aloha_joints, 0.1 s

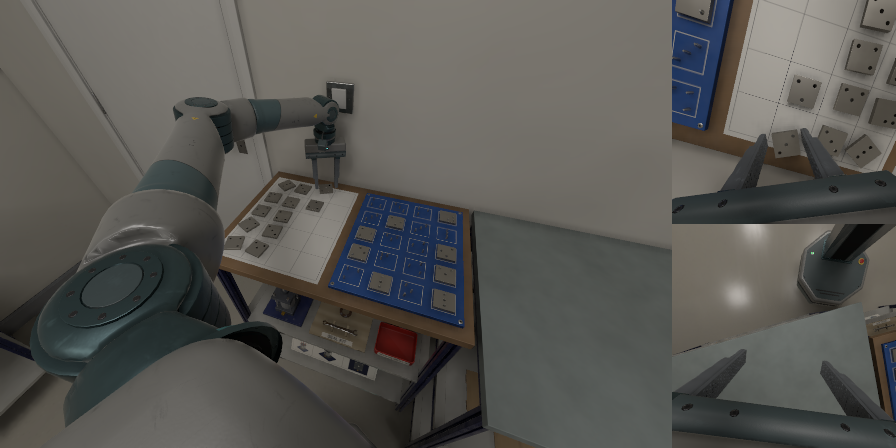R joints -31 135 29 114 123 -68 40, 519 -343 251, 0 0 -100, 0 100 0, 128. L joints 89 63 -99 69 -87 80 -124, 632 602 42, 0 0 -100, -76 65 0, 58. Torso joints 731. Base. Head 44 44. Camera 114 58 579, 51 49 -70, 69 -72 0
[1.551, 1.096, -1.725, 1.212, -1.519, 1.404, -2.162, 0.45, -0.533, 2.359, 0.511, 1.983, 2.142, -1.180, 0.706, 1.00, 0.731, 0.000, 0.000, 0.000, 0.763, 0.775]

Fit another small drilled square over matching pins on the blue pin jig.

[1.545, 1.103, -1.734, 1.237, -1.574, 1.358, -2.124, 0.45, -0.533, 2.359, 0.511, 1.983, 2.142, -1.180, 0.706, 1.00, 0.731, 0.000, 0.000, 0.000, 0.762, 0.774]
